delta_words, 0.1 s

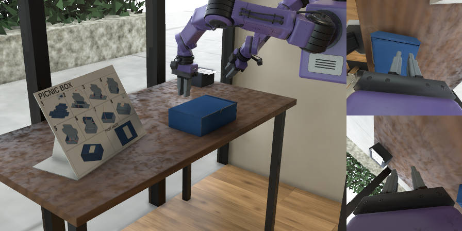R 269 531 2030, -39 73 56, 7 63 -78, 37. L 45 519 1658, -2 100 2, -76 -3 65, 19. Base. Camera 671, 0 35 94, 100 0 0

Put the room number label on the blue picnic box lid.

R left 6 down 4 away 59 tipaway 7 ccw 8 tipright 3 open 3 L right 0 B500500500
